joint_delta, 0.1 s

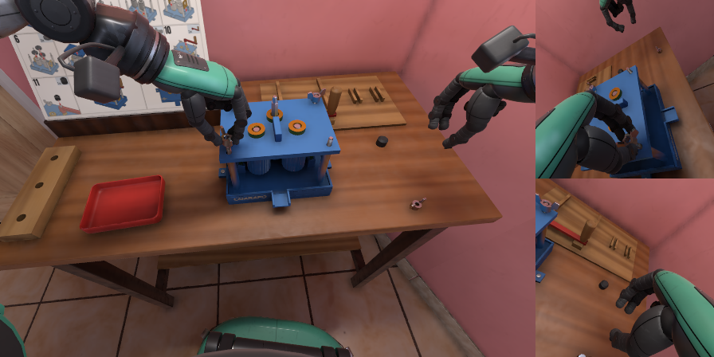R joints 139 78 -124 132 70 -66 56, 458 -243 991, 0 1 -100, 100 4 0, 28, tips 15 25 124, 24 68 125, 7 68 125, -10 40 66, -22 39 59. L joints 117 70 -101 129 103 -52 -5, 405 110 1000, 1 -5 -100, -45 89 -5, 10, tips 15 -35 124, 24 -59 125, 6 -59 125, -10 -43 56, -22 -42 51. Torso joints 225. Base. Head 6 46. Camera 141 9 1265, 58 8 -81, 11 -99 -2

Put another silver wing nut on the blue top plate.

R500500500500500500500501t500500500m500500500r500500500l500500499 L489504495500491508493490t501488496i498505498m500504498r500500500l501501500 B500500500
